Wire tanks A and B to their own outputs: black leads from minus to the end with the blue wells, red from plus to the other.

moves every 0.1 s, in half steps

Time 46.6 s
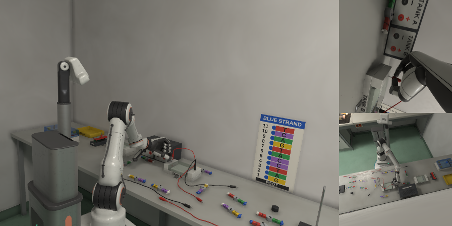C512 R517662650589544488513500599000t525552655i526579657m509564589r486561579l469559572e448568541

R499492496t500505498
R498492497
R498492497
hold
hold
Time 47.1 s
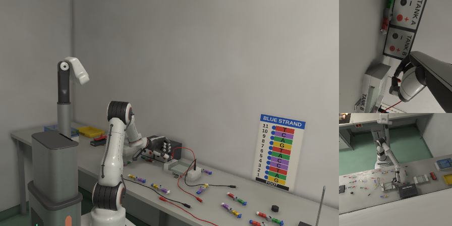C512 R516660650589544488513500599000t525551655i527578656m509564589r486561579l469559572e448567540

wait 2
R499500498
R497502500
R497504500
R500504497
R500504497
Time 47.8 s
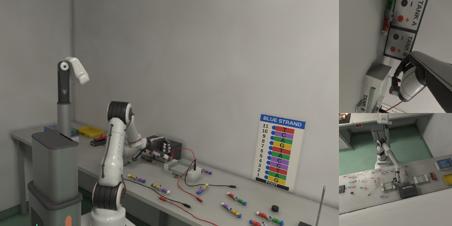C512 R516661650589544488513500599000t525551655i527578656m509564589r486561579l469559572e448568541

R500504497
R500498497t501506497i501495498
Rt501508496i501493497
hold
hold
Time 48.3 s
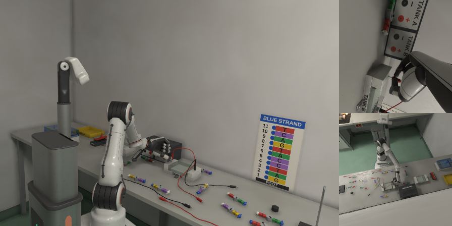C512 R516662650589544488513500599000t525551655i526578657m509564589r486561579l469559572e448568541

hold
hold
R499496498t501507497i501494497
R498484497t501506497
R497470492501500502500
R490460487508504507500i501495498
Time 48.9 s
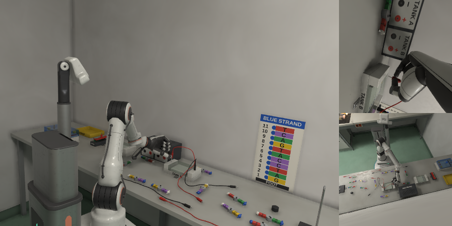C512 R515658649589545488513499599000t525551655i526578657m509564589r486561579l469559572e448567539

R484460482515506513500
R478466479523510520500
R476474478526512523500
R469482486524510524500t501507497i500494497
R465484491524510527500t501506497i500495497
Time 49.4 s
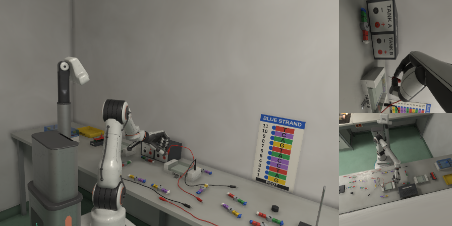C512 R507651645577564493524482595000t525551655i526579657m509564589r486561579l469559572e446564527

R462488494524510527500
R462492497523510526500t501508496i501493496
R462494500524510527500t501507497i501494497
R462494500522510528500t501506497i501495497
R463494501519510528500t501508496i501493497
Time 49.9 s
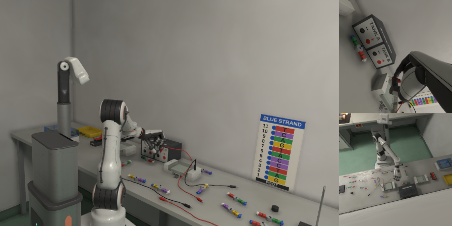C512 R495651646558582503539469587000t525551655i526579657m509564589r486561579l469559572e445562519

R461496502521512530500t501506497i501495498
R461496502521512530500t501508496i501494497
R461500502519512528500t501509496i501492496
R461502505518512529500t502510495i502491495
R461504505519512531500t502512494i502490494
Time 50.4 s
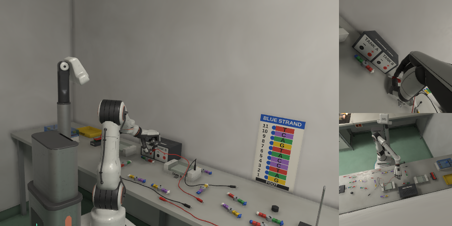C512 R483652648534593514558467575000t525551655i526579657m509564589r486561579l469559572e445562515

R461506505517512532500i502489494
R462512504515514532500t501513493i502488493
R462516507513514530500
R465520507513516530500
R469526509512518531500
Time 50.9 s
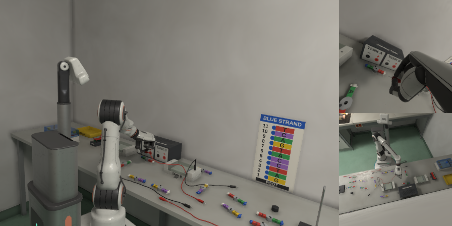C512 R471657650509596525576477560000t525551655i526579657m509564589r486561579l469559572e444562515

R472530509509518531500
R476532508506518531500
R479536509508520529500
R482538506507520528500
R485542504504518525500
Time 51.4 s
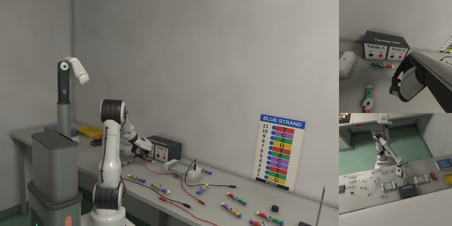C512 R464667654488594532590497543000t525551655i526579657m509564589r486561579l469559572e444563521

R490548503503510513500
R491554502
R496542501500500500500t501512494i502490495
R500526497t501511495i502491496
R502512496t501512494i502490495
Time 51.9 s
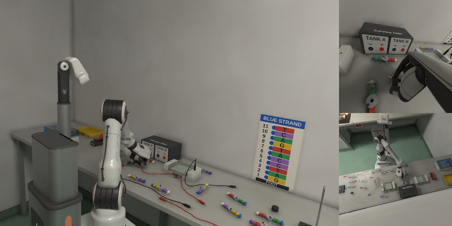C512 R462678654485593532591500541000t525552655i526579657m509564589r486561579l469559572e444564528

Rt501508496i501493496
Rt501506497i500495497
hold
hold
R502502499
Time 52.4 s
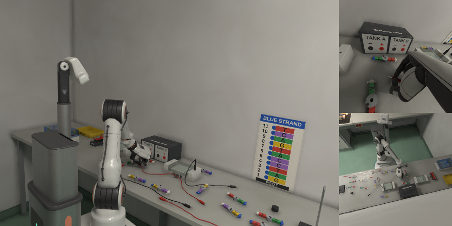C512 R462678654486593533591500541000t525552655i526579657m509564589r486561579l469559572e444564528

R502506499
R502510499
R499510498
R500508497
R500508497501502502500
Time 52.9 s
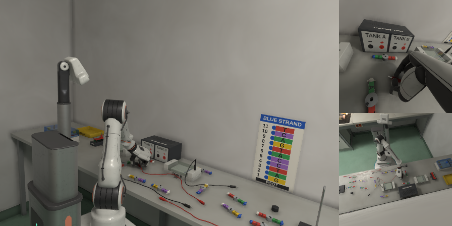C512 R462681654485593533591500541000t525552655i526579657m509564589r486561579l469559572e444564530

R502508499
R502510499
R500510497
R500510497
R500496497t501508496i501493497
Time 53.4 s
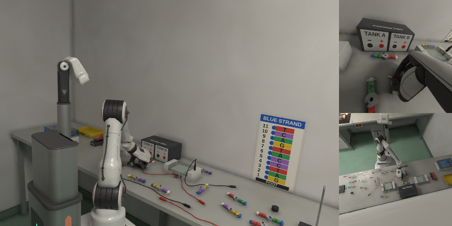C512 R462683654485593533592500540000t525552654i526579657m509564589r486561579l469559572e444565531

hold
hold
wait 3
Rt501505498i501496498
Rt500501500i500499500
Rt500499500i500501500
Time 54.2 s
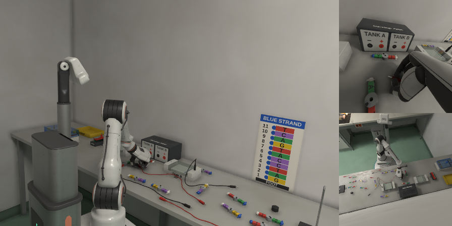C512 R462683654485593533592500540000t525552655i526579657m509564589r486561579l469559572e444565531

Rt500498500i500502500
Rt500497500i500503500
Rt500497500i499503500
Rt500493500i499508500m500499505r500498503l501498503
Rt500496500i499507499m500497510r500498505l500498505
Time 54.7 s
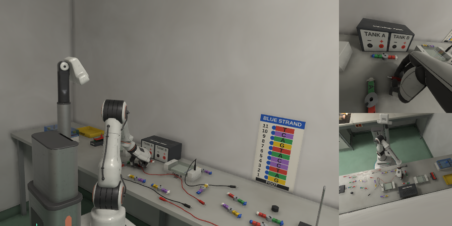C512 R462682654485593533592500540005t525547655i525584657m509564590r486561580l469559572e444565531

Rm500497511r500497510l501496506
Rm500499510l501498507
Rm500501507r500500505l501500505
Ri500499500m500500503r500500503l500501504
Rm500500502r500500503l501500503
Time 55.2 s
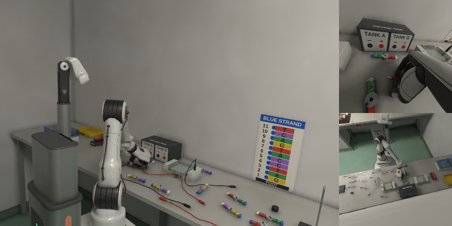C512 R462683654485593533592500540009t525545655i525589657m509562604r486558590l469556582e444565531

Rt499500500
Rr500499502l501500502
R502500499500498500500m500501501r500499502l500500501
R503502495500492500500
R507504492502490499500
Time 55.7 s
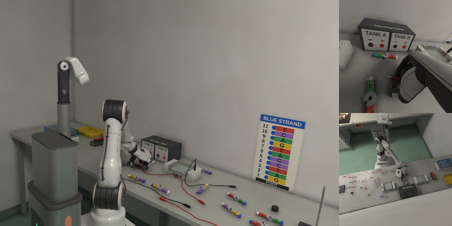C512 R462683654484593532590500544009t524545655i525589657m509562605r486557594l470555584e444564531

R507504492502492499500
R503506495500494500500
R502498499500500500500
hold
hold
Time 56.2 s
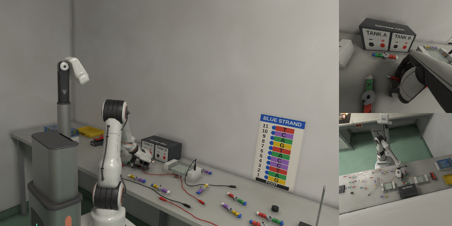C512 R463683653484593532589500546009t524545654i525588657m509562605r486557594l469555584e445564530

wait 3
R502498496500498500500t500503500i500496500
R502500496t500504500i500495500
Rt500504500i501495500
Rt500503500i501495500
Rt500503500i501495500
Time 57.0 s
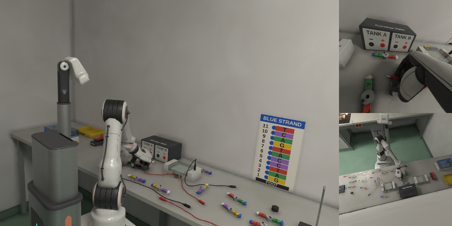C512 R463683653483593532589500546002t525549654i526583657m509562605r486557594l469555584e445564529

R502500499i500495500
Rt500499500i500499500
Rt500502499i500497498m500500499r500500499l501500499
Rt501507497i502493496m500500496r500500496l501501496
R500500497t501512495i502489494m500499495
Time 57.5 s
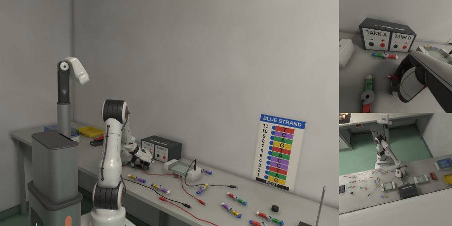C512 R463683653483593532589500546000t525550654i526579656m509562604r486557592l470556583e445564530

Rt501511495m500500495r500500496l501501496
R502500499t501507497i501493497m500500495r500500496l501501496
Rt500504499i500495498m500500496r500500496
Rt500505499i501494498m500500496r500501496l500501497
Rt500507498i501493497m500500496r500501496l500501497
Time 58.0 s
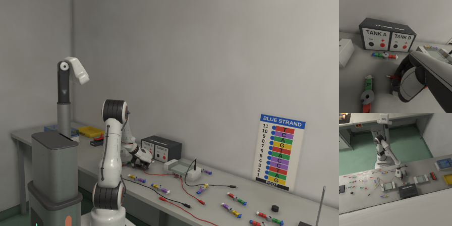C512 R463684653483593532589500546000t525551654i526579656m509562597r486557586l470557578e445564530

Rt501508497i502492496m500500496r500501496l500501497
Rt501510496i502491495m500500496r499501496l500501497
Rt501511495i502489494m500501497l500501497
Rm500501497r499502498
Rm500502498
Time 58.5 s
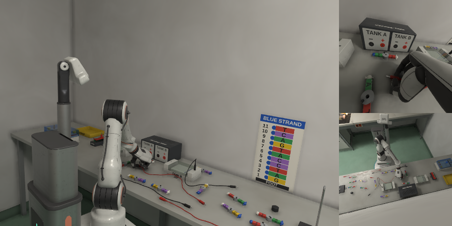C512 R463684653483593532589500546000t525551653i526579656m509563590r486559581l469559573e445564530

Rr500502499
R502494499r500502499
R500484497
R502468499502498499500t501509497i502491496
R505450496499494496500t501505498i501495497m500500499
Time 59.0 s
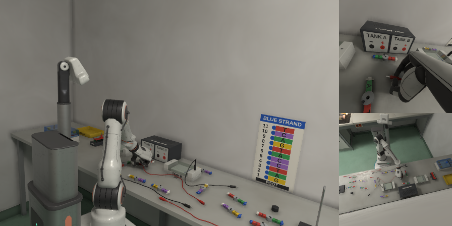C512 R463679653484593532588499547000t524551654i526579656m509564589r486561580l469559572e445564527

R509440495498490491500t501504499i501495498
R512442499499484483500
R514448499496478475500
R515450496496476472500t501506498i501494497m500500501
R516450495496478472500t501507497i501493496
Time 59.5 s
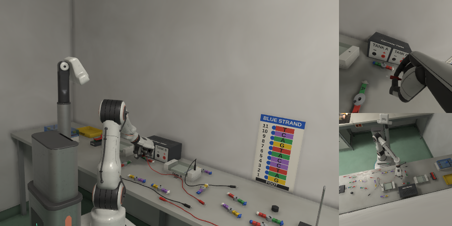C512 R468664652498596527576484563000t525551654i526579657m509564589r486561580l469559572e445562519

R518452494496478472500t501508496i502492495
R518452496496478472500t501510496i502490495
R518454496496480472500t501511495i502489494
R520454497495480471500
R525454496494482469500
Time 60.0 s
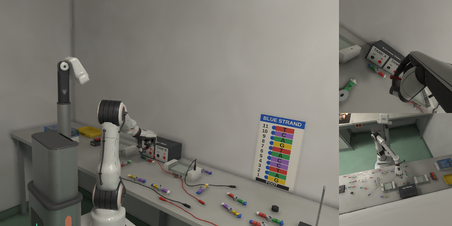C512 R474652652519595524555469578000t524552654i526579656m509564589r486561580l469559572e445562512

R529456495494484469500t502511495
R533460494491484469500
R536466494489486470500
R540472496488488469500
R545478496487488470500
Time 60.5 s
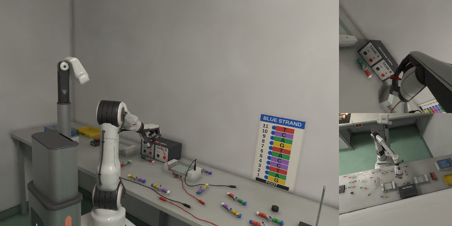C512 R485642651543588519533465588000t525552654i526579656m509564589r486561580l469559572e444562509

R546484497485488471500
R546486497484490470500
R546490497484492470500
R546494497482490471500
R547498499481490472500
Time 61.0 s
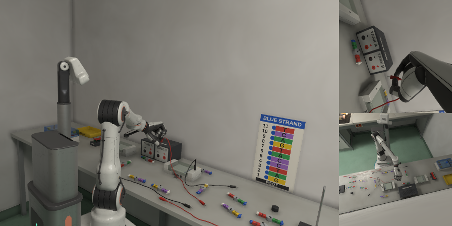C512 R499639650565576510515474595000t525552654i526579656m509564589r486561580l469559572e445562512

R546500497481492472500
R546502497478492472500
R544504498479492473500
R544504498477492474500
R540506496479492476500
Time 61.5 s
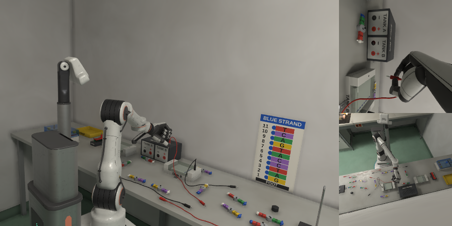C512 R512639650581558502503493600000t525552654i526579656m509564589r486561580l469559572e446562519

R532504498484494480500
R522502498490496487500
R510500497495498494500t501509496i502491495
Rt501505498i501495497m500500499
Rt501504499i501495498
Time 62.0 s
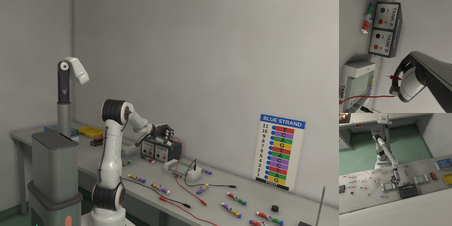C512 R517640649586551500500500600000t525551654i526579656m509564589r486561580l469559572e447563522

hold
hold
R499514498m500500501
R498530501
R498546504t501505498i501494497
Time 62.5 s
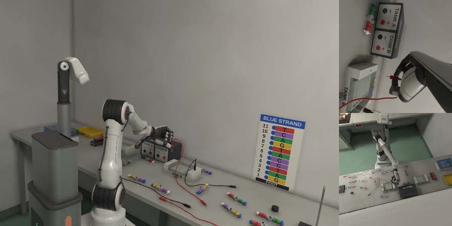C512 R516644650586551500500500600000t525551654i526579657m509564589r486561580l469559572e447563523

R498556504501500502500t500505498i500495497
R498554501
R500546500i501495497
R500532500t501505498
R499518498
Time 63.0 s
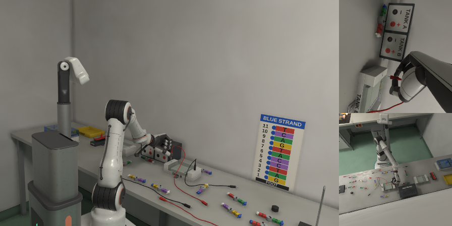C512 R516657651585552500500500600000t524551654i526579656m509564589r486561580l469559572e448564530

R500506497
hold
hold
hold
hold
hold
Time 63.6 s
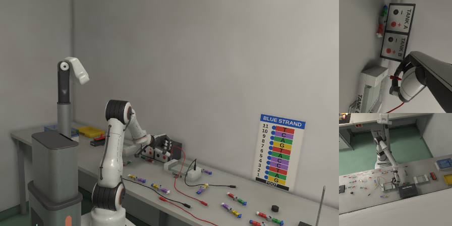C512 R516657651585552501500500600000t525551654i526579656m509564589r486561580l469559572e448565531

R500502497
R500506497
R500508497
R500508497
R500506497
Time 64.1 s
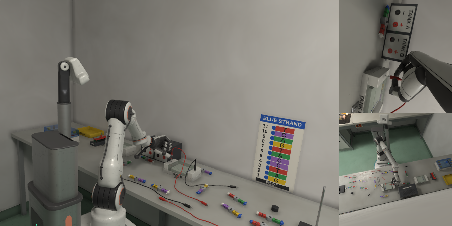C512 R516660651585552500500500600000t525551654i526579656m509564589r486561580l469559572e449565532

R500504497
R500504497
hold
R500498497
Rt501506497i501494497
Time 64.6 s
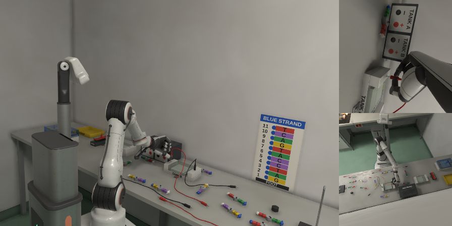C512 R516660650585552501500500600000t524551654i526579656m509564589r486561580l469559572e449565532

hold
hold
Rt501506498
hold
Rt501504499i501495498
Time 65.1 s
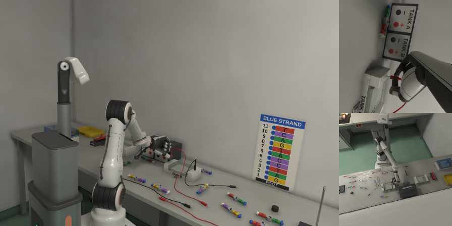C512 R516660650585552501500500600000t525551654i526579656m509564589r486561580l469559572e449565532

R502496499
R503494500t501505498
R503492500
R502492499
hold
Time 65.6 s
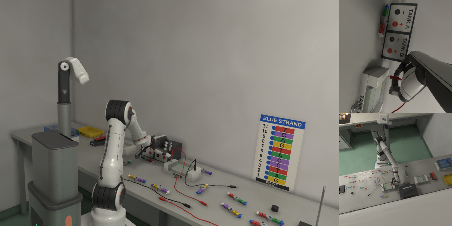C512 R516659651585552500500500600000t525551654i526579657m509564589r486561580l469559572e449565532

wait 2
R502500499
R503502498
R504504499
R502504499
R500502497
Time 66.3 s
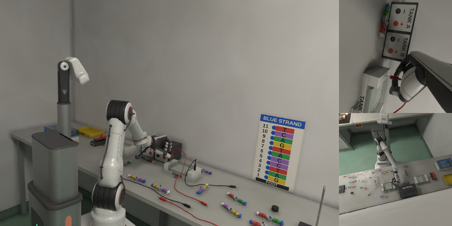C512 R517660651585552500500500600000t525551654i526579657m509564589r486561580l469559572e449565533

R500502497
R500502497
R500504497
hold
hold
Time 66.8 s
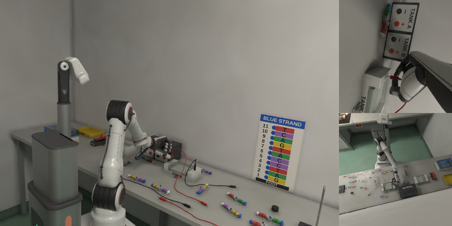C512 R517661651585552501500500600000t525551654i526579657m509564589r486561580l469559572e449565533

hold
R500500497500500497500t501508497i501492496m500500501r500500501l500500501
R499500496505500493500t502513494i503487493
R496502495507500489500
R496502495509500488500t502516492i503484490r500500499
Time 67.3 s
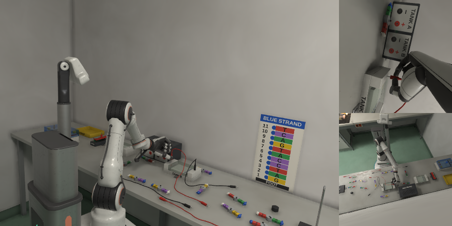C512 R516661651588547503499496600000t525552654i528579657m509564590r486561581l469559573e449565534

R496504495507500489500t502518491i502481489m500500499
R499504496t503521489i503479487l501500499
R500504497t505524487i505477485r499501499
Rt505527485i505474483
R502506499t506528484i506474482
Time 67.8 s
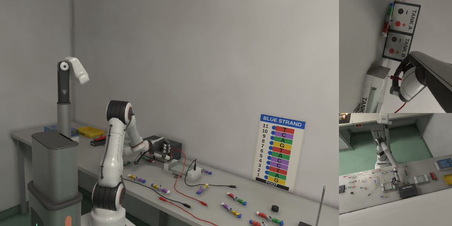C512 R516661650590544504499494600000t524552653i526578656m509564589r485561579l469559572e449566535

R502510499503500500500
R502514499
R500516497503500500500
R502512499504500499500
R502516499504500499500
